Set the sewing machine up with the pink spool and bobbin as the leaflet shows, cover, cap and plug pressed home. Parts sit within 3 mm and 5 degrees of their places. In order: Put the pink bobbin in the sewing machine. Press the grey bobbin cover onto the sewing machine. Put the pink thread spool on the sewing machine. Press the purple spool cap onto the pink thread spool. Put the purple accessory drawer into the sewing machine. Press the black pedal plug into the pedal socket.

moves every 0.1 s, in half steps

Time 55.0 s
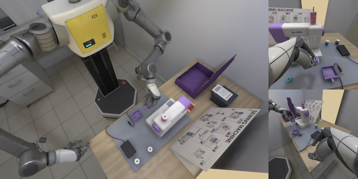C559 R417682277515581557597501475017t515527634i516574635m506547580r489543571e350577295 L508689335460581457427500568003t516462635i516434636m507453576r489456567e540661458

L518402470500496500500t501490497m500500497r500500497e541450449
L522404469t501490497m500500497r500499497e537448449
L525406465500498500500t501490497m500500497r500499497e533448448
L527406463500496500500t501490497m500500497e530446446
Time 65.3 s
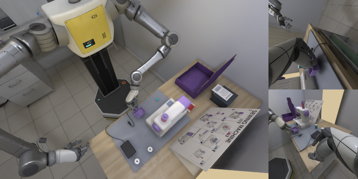C559 R417683277515580558597500475017t515527634i516574635m506547580r489543571e350576295 L487710338537582457576500565000t517459633i517438635m507453576r489457567e549645436

L583498558489486488500t503468485m500500497r500500497e520500588
L580512553489488488500t503468485m500500497r500499497e511506584
L567520543491490491500t503468485m500500497r500499497e500510573
L550520519495492495500t503468485m500500497e497508540
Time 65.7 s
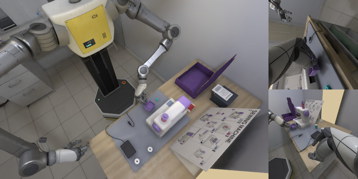C559 R417682277515581557597501475017t515527634i516574635m506547580r489543571e350577295 L506711350548576455569500573000t517459634i517438635m507453572r489456563e552646454

L535514497496496497500t503468485m500500497r500499498e497504508
L517506490t503468485m500499497
Lt503468485r500498499
L500498502t503468485m500499499
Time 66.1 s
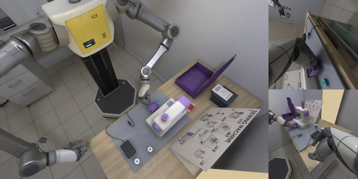C559 R417683277515580558597501475017t515527634i516574635m506547580r489543571e350577295 L510713349549574455568500574000t517459634i517438635m507452568r489454561e552646456

Lt503468485
Lt503468485
L502498502496502499500t503468485
L504500501494504497500t503468485
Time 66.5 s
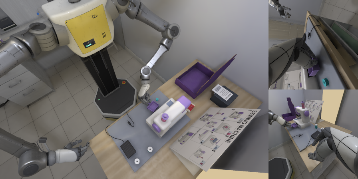C559 R417682277515581557597500475017t515527634i516574635m506547580r489543571e350577295 L510713349549574454568501573000t517459634i517438635m507451568r489453560e551646456

L506500503494506497500t503468485
L506500503494506499500t503468485
L506498499t503468485
L507498495t503468485
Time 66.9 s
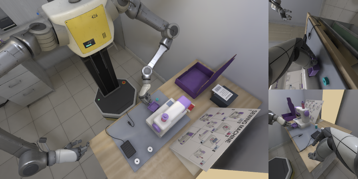C559 R417682277515581557597501475017t515527634i516574635m506547580r489543571e350577295 L512713348548572450570502571000t517459634i517438635m507451568r489453560e551647459

L503502494498500500500t503468485
L501502496500500500500t503468485
L503490496509502511500t503468485
L507480493517502521500t503468485
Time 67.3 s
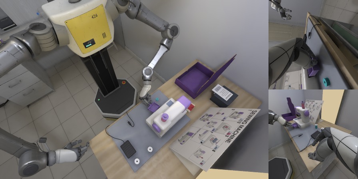C559 R417683277515581557597501475017t515527634i516574635m506547580r489543571e350577295 L512714347547573450571503571000t517459634i517438635m507451568r489453560e552646457

L509482493516502516500t503468485
L511488493509504509500t503468485
L519494496503512505500t503468485i507533483
L529496496500520500500t502468485
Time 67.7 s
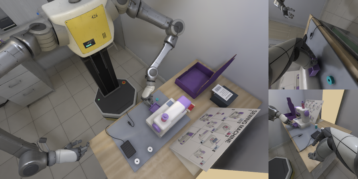C559 R417683277515580558597501475017t515527634i516574635m506547580r489543571e350577295 L515711345537581455574503568000t517459634i517438635m507451568r489453560e557636452

L532498488500516500500t502468485
L529496480t502468485
L523498477t502468485
L521498479t502468485
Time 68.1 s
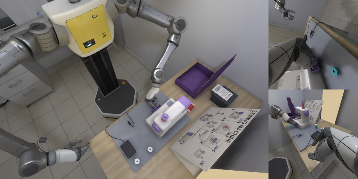C559 R417683277515581557597501475017t515527634i516574635m506547580r489543571e350577295 L521711341534581453578503562000t517459634i517438635m507451568r489453560e558632449

L517498482t502468485
L514498488t502468485
L507498495t502468485
Lt502468485
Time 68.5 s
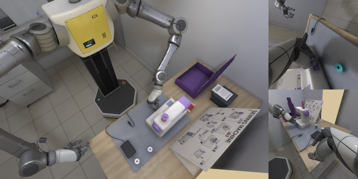C559 R417682277515581557597501475017t515527634i516574635m506547580r489543571e350577295 L523711338534582453578503562000t517459634i517438635m507451568r489453560e559631447

Lt502468485
Lt502468485
Lt502468485
Rt499496501i499506502 Lt502468485
Rt497485502i499518502 Lt502468485
Rt495473501i500529500 Lt502468485
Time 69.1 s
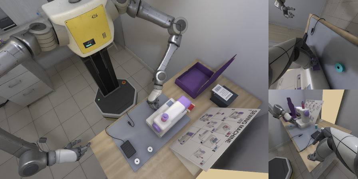C559 R417682277515581557597501475034t513517636i515588637m506547580r489543571e350577295 L523711338534582453578503562000t517459634i517438635m507451568r489453560e559631447

Rt495470498i501529497 Lt502468485
Rt497478497i501519497 Lt502468485
Lt502468485
Lt502468485i507533482
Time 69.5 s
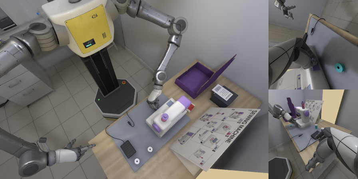C559 R417682277515581557597501475072t509491633i516612634m506547580r489543571e350577295 L523711338534582453578503562000t517459634i517438635m507451568r489453560e559631447

Lt502469485
R501498504500498498500t500503501i500498501 Lt501476490i505526488
R513504508500494500500t501507501i500495502e511512495 Lt500491497i501509497
R524508513498490500500t502510501i500492501e515520492 Lt500501500i500499500
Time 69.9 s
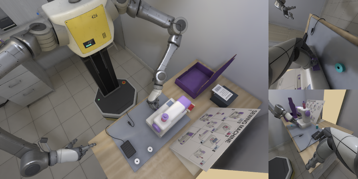C559 R419683278513581558597500478066t510495634i516608635m506547580r489543571e350578294 L523711338534582453578503562000t517460634i517437635m507451568r489453560e559631447

R530512516498488500500t502510500i500490501e519524491 L500496500
R534514519498486500500t502509499i500493499e521526491
R541516524498484500500t502509497e526532489 Lt500501500i500500499
R547518527498482500500t502509494i500499498e532536488 Lt500503500i500498500
